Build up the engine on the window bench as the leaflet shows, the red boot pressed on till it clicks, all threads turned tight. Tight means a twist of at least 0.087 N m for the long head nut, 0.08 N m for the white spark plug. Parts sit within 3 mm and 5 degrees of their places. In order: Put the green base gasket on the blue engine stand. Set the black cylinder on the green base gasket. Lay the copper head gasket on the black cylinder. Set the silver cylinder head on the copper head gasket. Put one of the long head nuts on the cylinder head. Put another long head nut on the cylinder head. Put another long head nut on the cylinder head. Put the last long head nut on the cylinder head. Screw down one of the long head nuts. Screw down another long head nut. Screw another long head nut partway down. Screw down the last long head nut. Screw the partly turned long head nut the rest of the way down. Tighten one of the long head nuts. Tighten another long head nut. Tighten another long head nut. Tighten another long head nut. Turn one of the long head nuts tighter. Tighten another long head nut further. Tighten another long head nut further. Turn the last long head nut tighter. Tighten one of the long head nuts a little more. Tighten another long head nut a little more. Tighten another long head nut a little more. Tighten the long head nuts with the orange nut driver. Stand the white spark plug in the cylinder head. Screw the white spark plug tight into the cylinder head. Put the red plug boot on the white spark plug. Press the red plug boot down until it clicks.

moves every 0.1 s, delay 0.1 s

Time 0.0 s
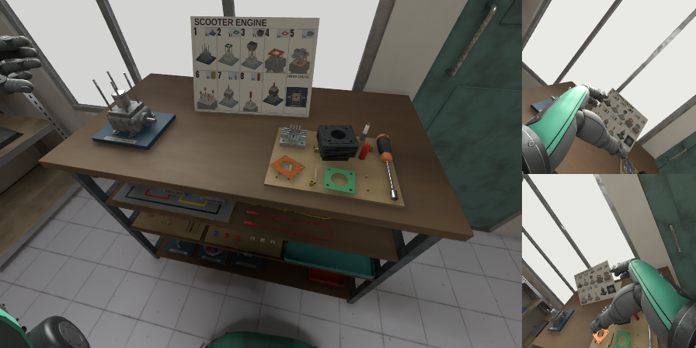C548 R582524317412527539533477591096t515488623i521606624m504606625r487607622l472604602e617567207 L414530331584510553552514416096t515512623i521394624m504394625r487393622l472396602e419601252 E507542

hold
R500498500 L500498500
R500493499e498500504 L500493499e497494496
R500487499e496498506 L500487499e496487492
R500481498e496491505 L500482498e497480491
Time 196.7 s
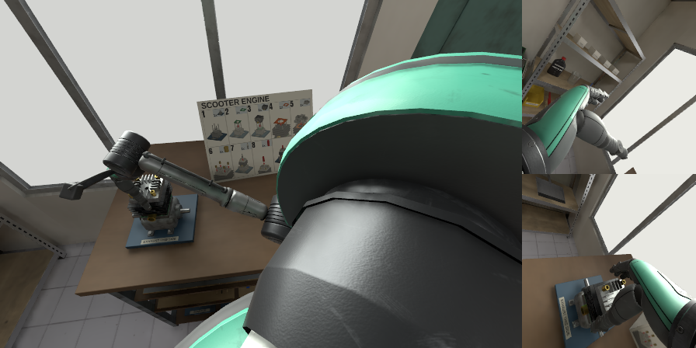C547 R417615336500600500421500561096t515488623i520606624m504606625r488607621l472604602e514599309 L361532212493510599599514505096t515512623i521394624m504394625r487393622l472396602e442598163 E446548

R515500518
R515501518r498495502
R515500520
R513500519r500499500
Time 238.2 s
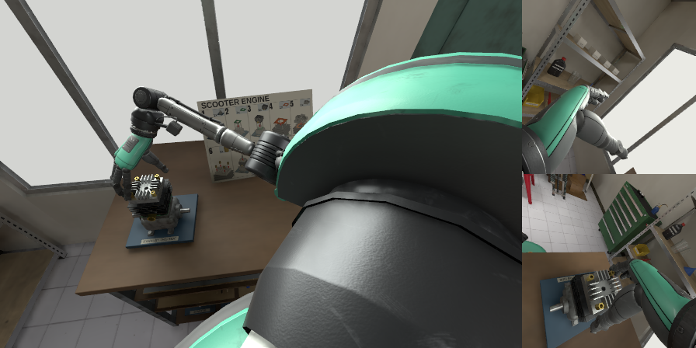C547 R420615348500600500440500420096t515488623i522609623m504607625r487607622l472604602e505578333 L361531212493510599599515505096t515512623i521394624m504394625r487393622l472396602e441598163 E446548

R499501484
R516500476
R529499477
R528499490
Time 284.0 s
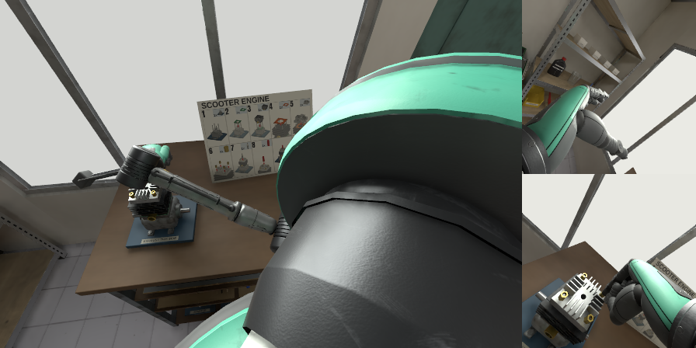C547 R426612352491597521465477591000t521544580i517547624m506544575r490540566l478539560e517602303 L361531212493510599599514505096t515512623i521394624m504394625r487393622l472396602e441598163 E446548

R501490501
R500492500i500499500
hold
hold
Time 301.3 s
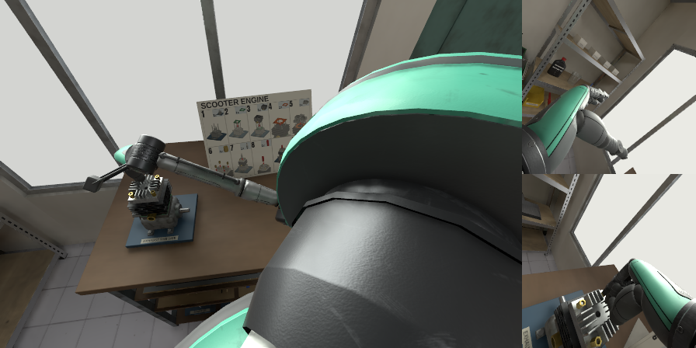C547 R412614351482597516431476569000t521544580i517548625m506544575r490540566l478539560e519596318 L361531212493510599599515505096t515512623i521394624m504394625r487393622l472396602e441598164 E446548

R500521501498534497500e469502480
R499521500497534497500i498506502e470493494
R499522500497535498500i498505501e469486504
R500519501497530498500e473486506
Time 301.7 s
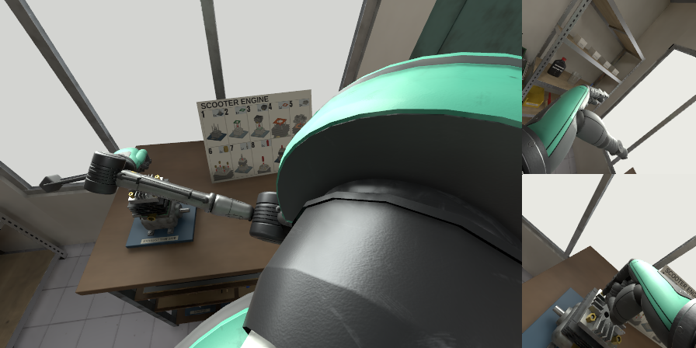C547 R411614351492597522473476593000t521544580i517549625m506544575r490540566l478539560e505597311 L361531212493509599599515505096t515512623i521394624m504394625r487393622l472396602e440598164 E446548

R501511503498517497500i499505501e484491504
R501504503i498508502
R502497503i499504502
R502492502i498510503
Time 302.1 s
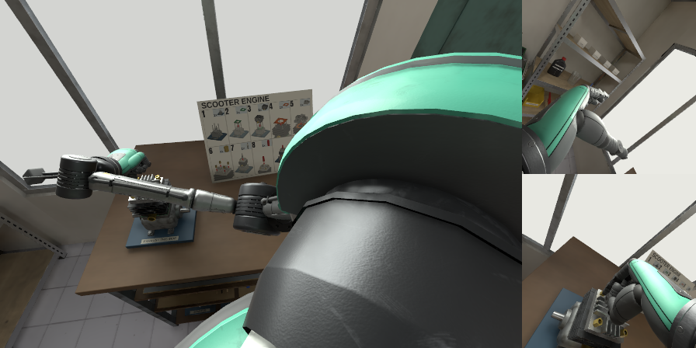C547 R412613350499598522493478597000t521544580i517548624m506544575r490540566l478539560e498592312 L361531212493510599599514505096t515512623i521394624m504394625r487393622l472396602e442598163 E446548

R502489502i499504502
R502487502i498506502
R502492501i500498499
Ri501495499
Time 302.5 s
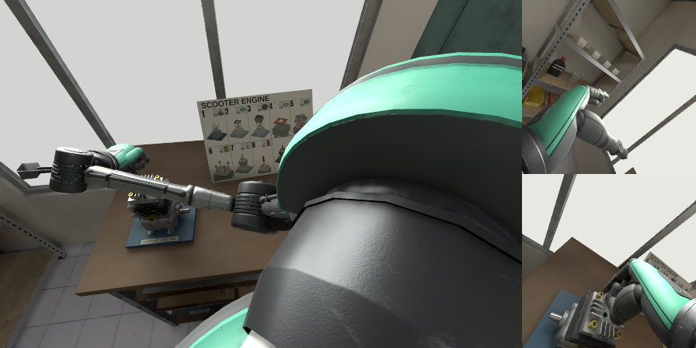C547 R412609350499598522493478597000t521544580i516554626m506544575r490540566l478539560e497591312 L361531212493510599599515505096t515512623i521394624m504394625r487393622l472396602e441598162 E446548

Ri501495499
Ri501496499
R500500500i500498499
R501499499500498500500
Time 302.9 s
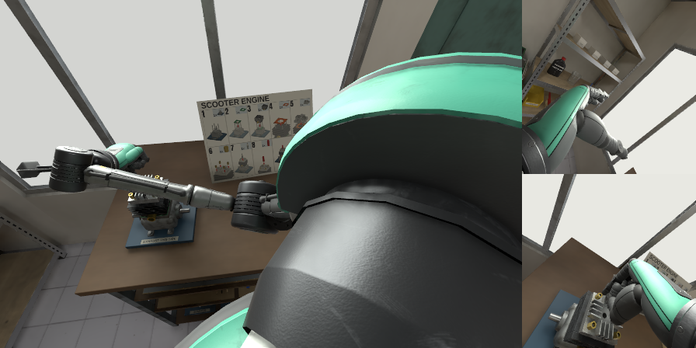C547 R412609350499598522493478597000t521544580i518547624m506544575r490540566l478539560e497591312 L361531212493510599599515505096t515512623i521394624m504394625r487393622l472396602e441598162 E446548

R506497498500482501500
R511494496500461501500e552508522
R515493494500450500500e566502529
R516493492501446501500i500502501e566492531
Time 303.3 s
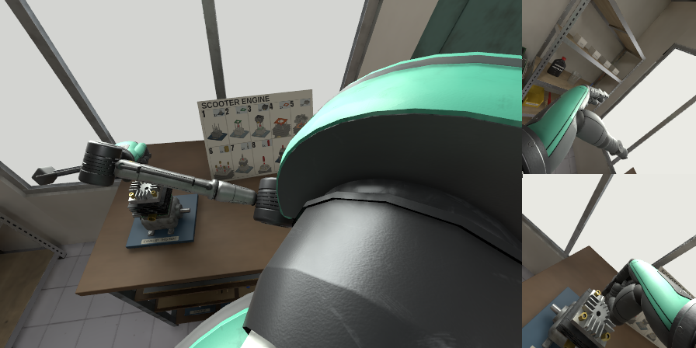C547 R415608349491598519458479588000t521544580i518546624m506544575r490540566l478539560e508593317 L361531212493510599599514505096t515512623i521394624m504394625r487393622l472396602e442598163 E446548

R514494492501446501500e562482532
R512496491501446500500
R510497492500448500500
R510499494499451501500
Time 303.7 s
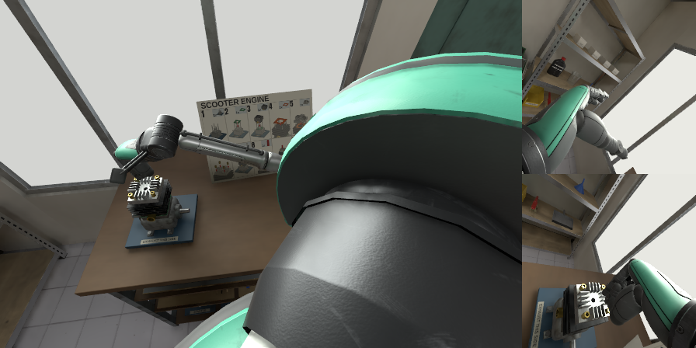C547 R420607344481598508407479531000t521544580i518547624m506544575r490540566l478539560e533586330 L361531212493510599599515505096t515512623i521394624m504394625r487393622l472396602e441598162 E446548

R510501496499453501500e508477517
R509502496500454501500e492489509
R508504495500453501500e477497505
R508506493500450500500
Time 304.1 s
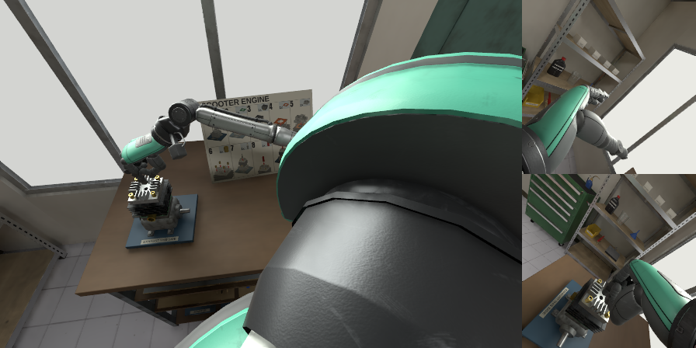C547 R425608342480598493409479464000t521544580i518548624m506544575r490540566l478539560e537576338 L361531212493510599599515505096t515512623i521394624m504394625r487393622l472396602e441598162 E446548

R507507491499453500500
R503507494499472500500
R501509498
R501509499
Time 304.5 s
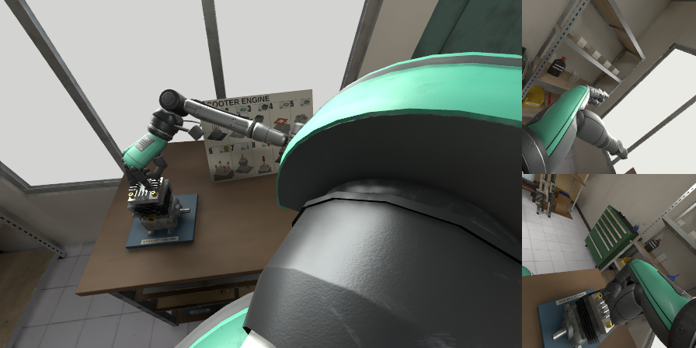C547 R428611339486598483439478424000t521544580i518548624m506544575r490540566l478539560e524576339 L361531212493510599599514505096t515512623i521394624m504394625r487393622l472396602e442598162 E446548

R501509499500500500500
R501510500
R500513500
R500518500
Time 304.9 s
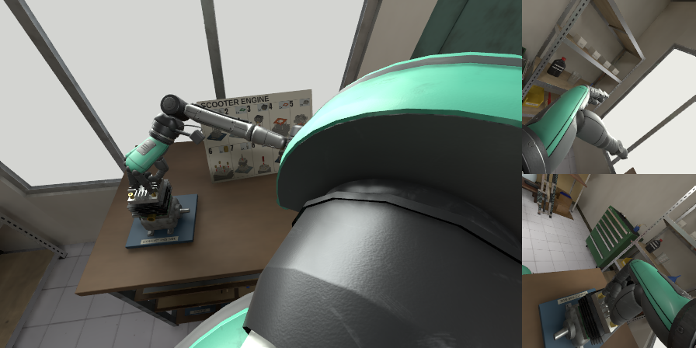C547 R427613339485597482439477424000t521544580i518547624m506544575r490540566l478539560e523577339 L361531212493510599599515505096t515512623i521394624m504394625r487393622l472396602e441598163 E446548

R501522501500502499500i499502500
R502522502500508498500i499503501
R502522502500516497500i499503501
R502522502500525497500i499503501
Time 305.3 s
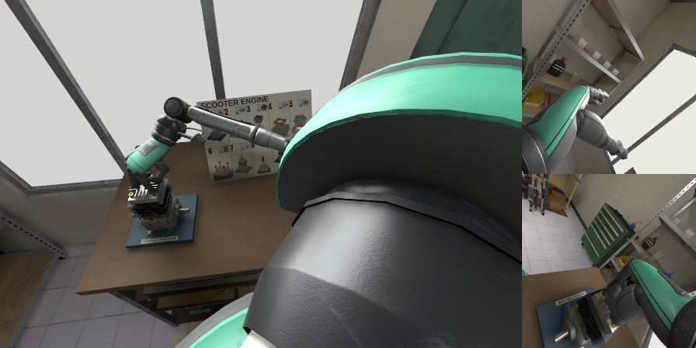C547 R427614339483597484434476429000t521544580i518545624m506544575r490540566l478539560e524578339 L361531212493510599599515505096t515512623i521394624m504394625r487393622l472396602e441598164 E446548

R503522502500531497500
R503521502499534498500i499505501
R503521501499534498500i499504501
R503521500499533498500i499502501
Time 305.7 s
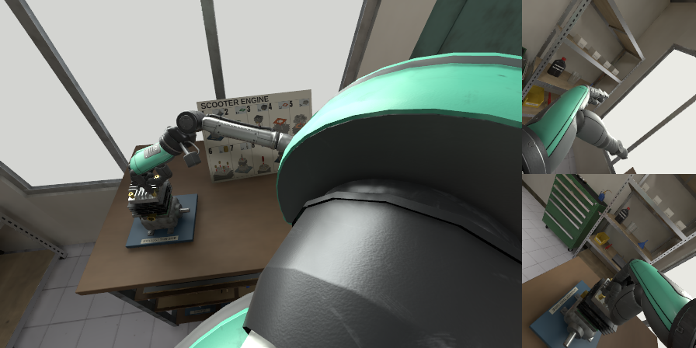C547 R427614339477597493409476466000t521544580i517547624m506544575r490540566l478539560e538578338 L361531212493509599599515505096t515512623i521394624m504394625r487393622l472396602e441598164 E446548

R503521499498533498500i499503501
R503520499498534497500i499502501
R502520498498534497500
R501520499498534497500i500499500
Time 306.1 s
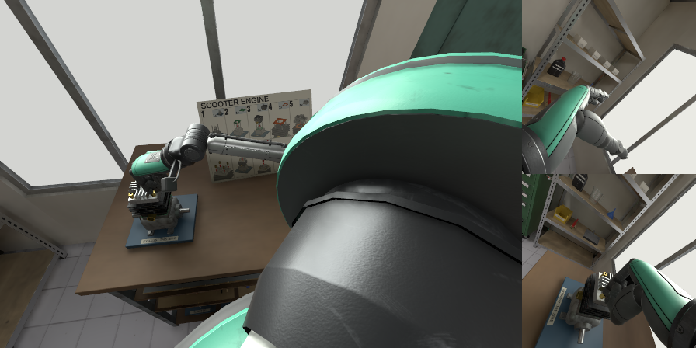C547 R427614339476597504404476513000t521544580i517549625m506544575r490540566l478539560e546581334 L361531212493510599599515505096t515512623i521394624m504394625r487393622l472396602e441598163 E446548

R501521499498535497500i500501500
R501520499498535497500
R501520499498535497500
R500519499497535497500
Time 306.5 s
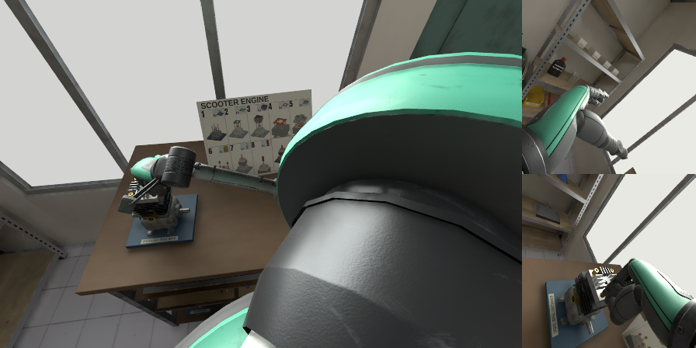C547 R428615338481597514422476559000t521544580i517549625m506544575r490540566l478539560e540594320 L361531212493510599599515505096t515512623i521394624m504394625r487393622l472396602e441598163 E446548

R500516499497535498500
R500516499498534498500i499502501
R500516498498534497500e463507476
R500517499497534497500i499502501e462500488
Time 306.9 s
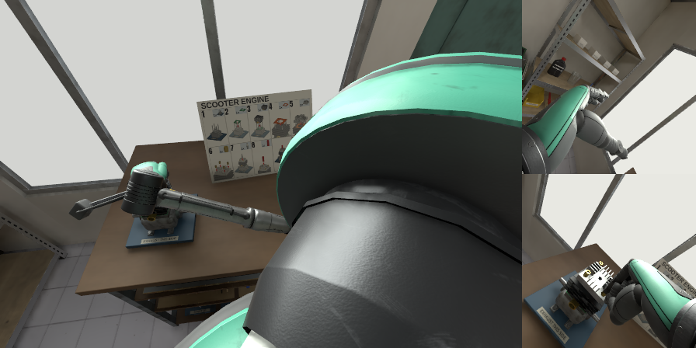C547 R427615338488597521461476589000t521544580i517549625m506544575r490540566l478539560e525602307 L361531212493510599599515505096t515512623i521394624m504394625r487393622l472396602e441598163 E446548

R500514501497530498500e467496495
R501507502497518498500e479497498
R502499502
R502492502i500498500
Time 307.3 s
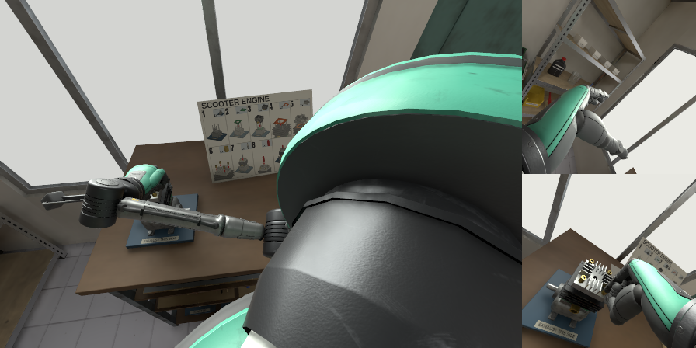C547 R428614337497597522493478597000t521544580i517551625m506544575r490540566l478539560e512601303 L361531212493510599599514505096t515512623i521394624m504394625r487393622l472396602e442598163 E446548

R503487502
R503482502i500497499
R503480502501501500500
R503480501
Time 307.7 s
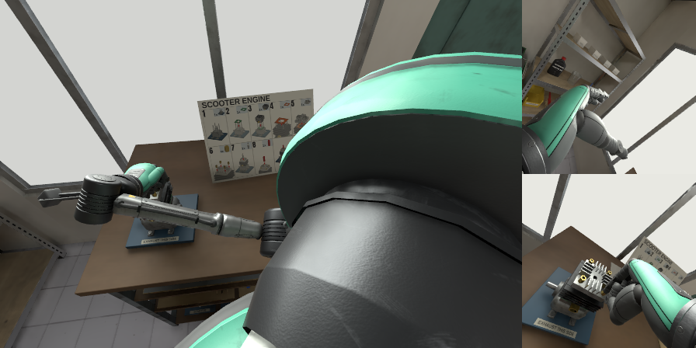C547 R428613336499598520492480598000t521544580i517550625m506544575r490540566l478539560e512601302 L361531211493510599599514505096t515512623i521394624m504394625r487393622l472396602e442598162 E446548

Ri500499500
hold
hold
hold
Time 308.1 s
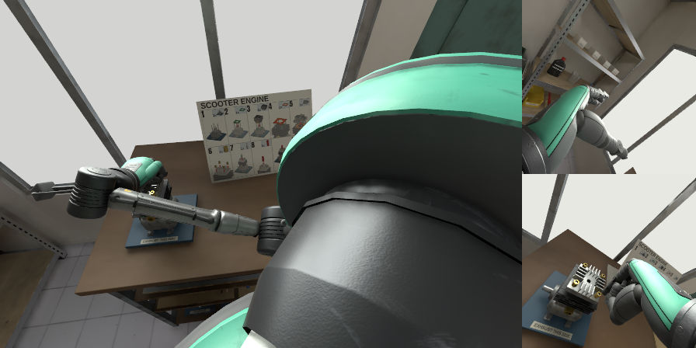C547 R428609337498598522493478597000t521544580i517547624m506544575r490540566l478539560e509600304 L361531212493510599599515505096t515512623i521394624m504394625r487393622l472396602e441598163 E446548

hold
R500500500
R500500500
hold
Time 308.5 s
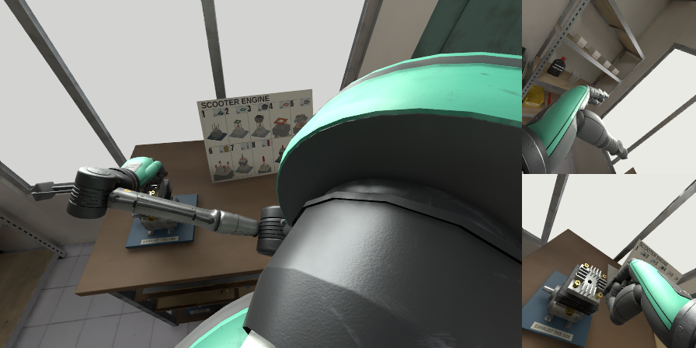C547 R428609337498598521493478597000t521544580i517547624m506544575r490540566l478539560e509600303 L361531212493510599599515505096t515512623i521394624m504394625r487393622l472396602e441598162 E446548

hold
R500500502500480500500
R501500503501459500500e549500524
R503499503501450501500
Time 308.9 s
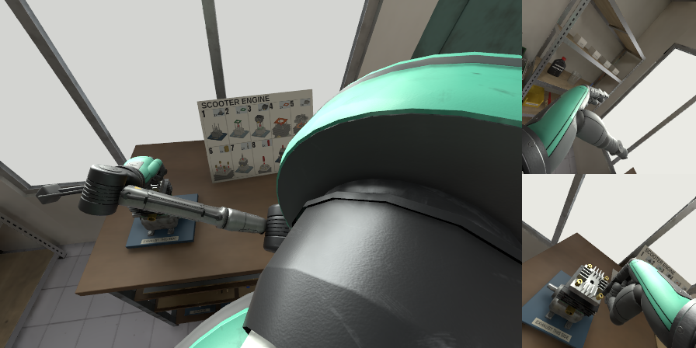C547 R428609338495598521474479594000t521544580i517547624m506544575r490540566l478539560e513601305 L361531212493510599599514505096t515512623i521394624m504394625r487393622l472396602e442598162 E446548

R503498503501449501500
R501498503501449501500
R499499502500449500500
R498499502500451500500
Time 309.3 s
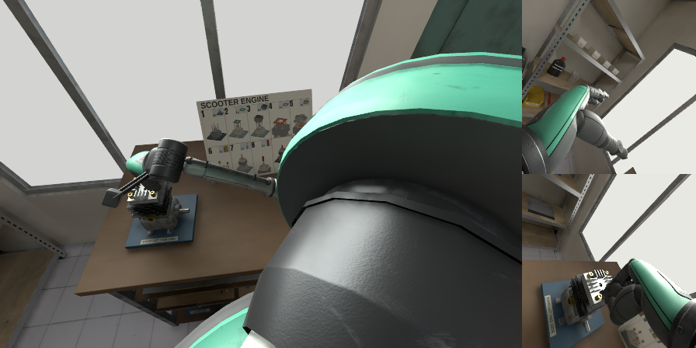C547 R427610338482598512416479551000t521544580i517547624m506544575r490540566l478539560e535595319 L361531212493510599599515505096t515512623i521394624m504394625r487393622l472396602e441598162 E446548

R499498503500455501500
R500501504500470502500
R500505503499488502500
R500508500
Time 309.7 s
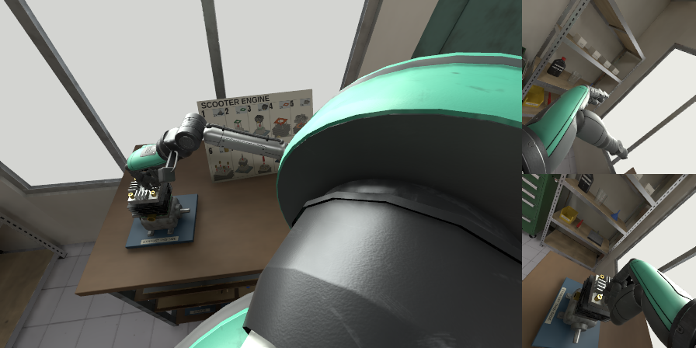C547 R427611339479598501402479501000t521544580i517547624m506544575r490540566l478539560e544582332 L361531212493510599599515505096t515512623i521394624m504394625r487393622l472396602e441598162 E446548

R500508499
R500510500
R500512501
R501515500
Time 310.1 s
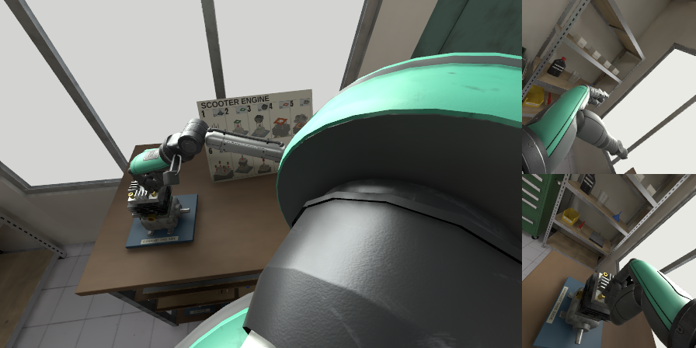C547 R427614339477597500403477501000t521544580i518546624m506544575r490540566l478539560e544582332 L361531212493510599599515505096t515512623i521394624m504394625r487393622l472396602e441598162 E446548

R501520500
R501521500500505498500i499503501
R501522500499511497500
R501522499498519497500i499504501
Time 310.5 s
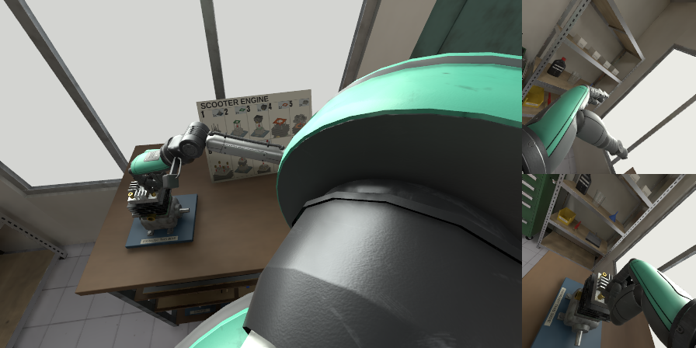C547 R426614340475597502403475505000t521544580i518545624m506544575r490540566l478539560e544583332 L361531212493510599599515505096t515512623i521394624m504394625r487393622l472396602e440598163 E446548

R502522499498527496500i499505502
R502523499498531496500
R501522500498532497500i499504501
R501523501498532497500i499505502
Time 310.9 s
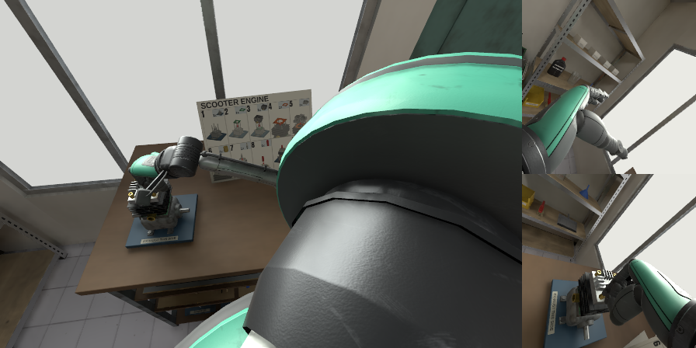C547 R426614339478597511413475542000t521544580i518546624m506544575r490540566l478539560e541592323 L361531212493510599599515505096t515512623i521394624m504394625r487393622l472396602e440598163 E446548

R501522501497531497500
R500517501497531498500i499504501
R500518501498532498500i499506502
R500518501498532497500
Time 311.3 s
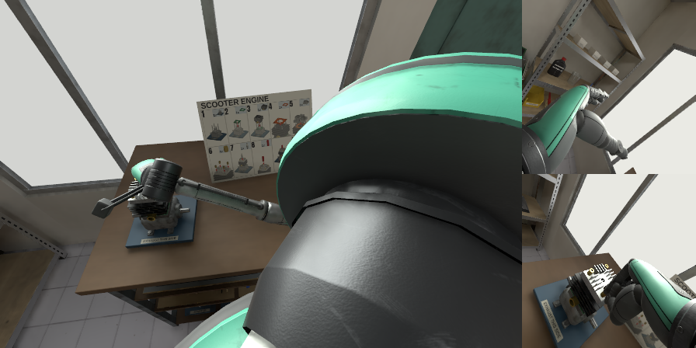C547 R427615339484597518440476577000t521544580i518546624m506544575r490540566l478539560e531601309 L361531212493510599599515505096t515512623i521394624m504394625r487393622l472396602e441598163 E446548

R499518501497532497500i499505502e467503484
R499519501497532497500i499506502e468496500
R499518502497531497500e469493506
R499512503497521497500e477494503
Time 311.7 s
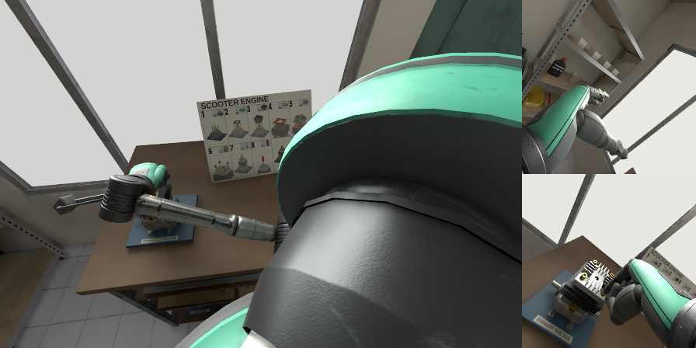C547 R427615339493597523481476595000t521544580i518549625m506544575r490540566l478539560e517603303 L361531212493509599599515505096t515512623i521394624m504394625r487393622l472396602e440598164 E446548

R500503503498510497500e488497501
R500496504
R501490504i498503501
R501485503
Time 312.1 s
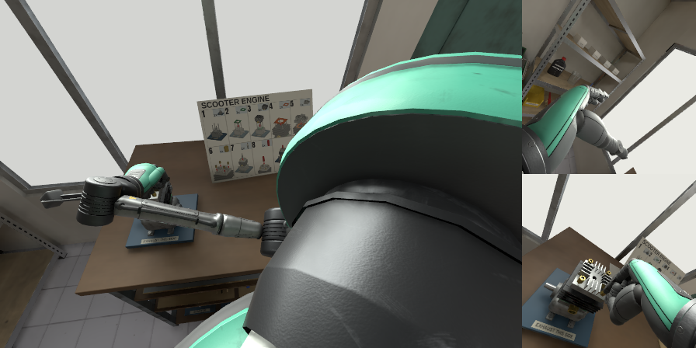C547 R428614337499598522492478597000t521544580i518549625m506544575r490540566l478539560e511601303 L361531212493510599599514505096t515512623i521394624m504394625r487393622l472396602e442598162 E446548

R501481504500501501500
R501480504i498502500
Ri498501500
hold
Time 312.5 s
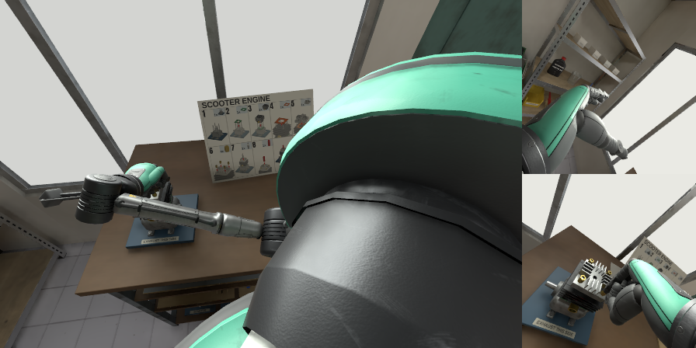C547 R428614337500598520491480598000t521544580i517550625m506544575r490540566l478539560e512601302 L361531211493510599599514505096t515512623i521394624m504394625r487393622l472396602e442598162 E446548

hold
hold
R500483502501501501500i499500500
R500485500501500501500
R500486500503500504500
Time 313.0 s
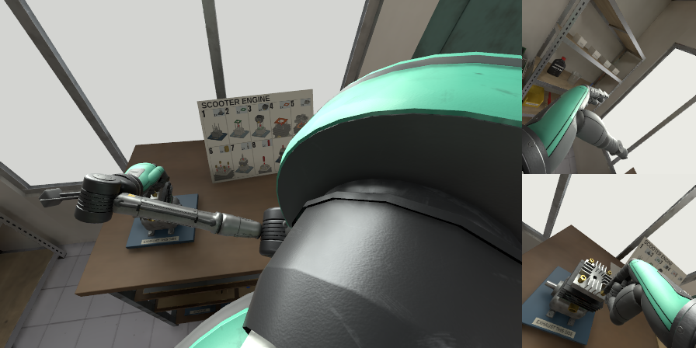C547 R428614337500598520491480598000t521544580i517550625m506544575r490540566l478539560e511601302 L361531211493510599599514505096t515512623i521394624m504394625r487393622l472396602e442598162 E446548

R501486499506501508500i499499499
R502486498508501511500
R502487498510501512500i499499500
R502487498510501512500i500497499
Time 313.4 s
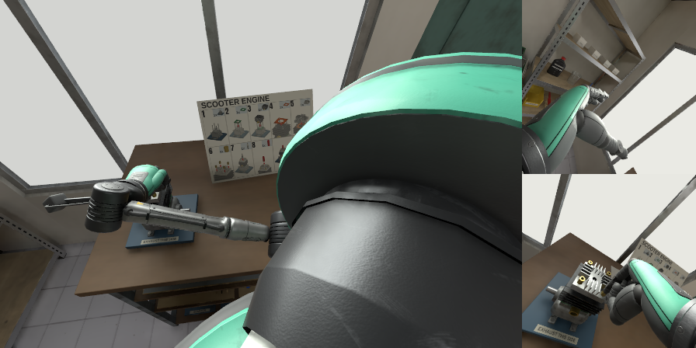C547 R428614336490596527493473596000t521544580i517550625m506544575r490540566l478539560e515602302 L361531211493510599599514505096t515512623i521394624m504394625r487393622l472396602e442598162 E446548

R502487498509501511500
R501487498506501508500
Ri500498499
hold
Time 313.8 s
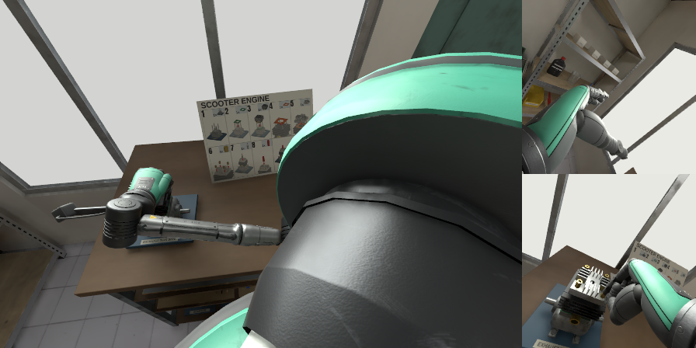C547 R428614337480591535497463593000t521544580i518546624m506544575r490540566l478539560e521603301 L361531211493510599599515505096t515512623i521394624m504394625r487393622l472396602e441598161 E446548

hold
R499486497
Ri499500500
Ri499501501
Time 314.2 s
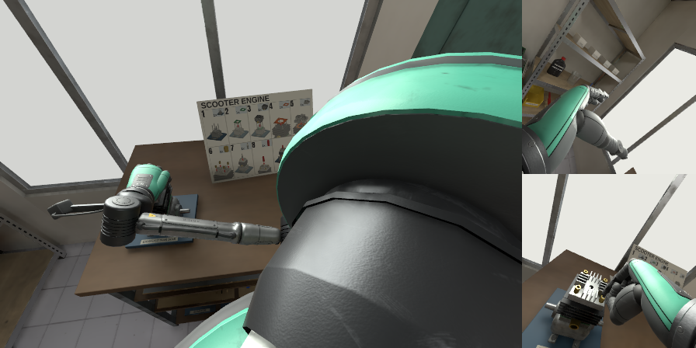C547 R427610337478590537498462592000t521544580i518545623m506544575r490540566l478539560e520603302 L361531212493510599599515505096t515512623i521394624m504394625r487393622l472396602e441598162 E446548

hold
R500499501i500502501
R500493501500497499500
R496491501501480496500e516495519
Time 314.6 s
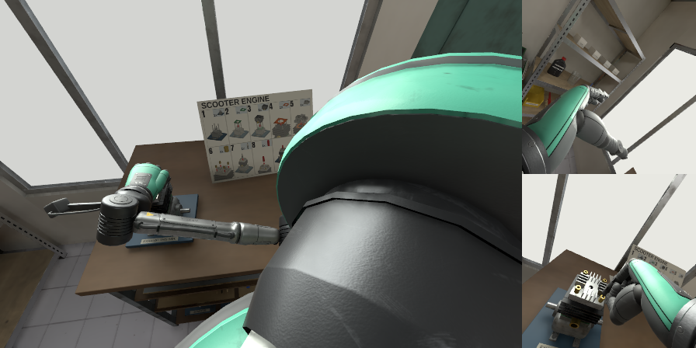C547 R427609337478591536498462593000t521544580i517547624m506544575r490540566l478539560e520603302 L361531212493510599599514505096t515512623i521394624m504394625r487393622l472396602e442598162 E446548

R491491501502463494500e532489534
R488492502502454493500e538481541
R487494502502452493500e535474543
R487496501502452493500e529467546
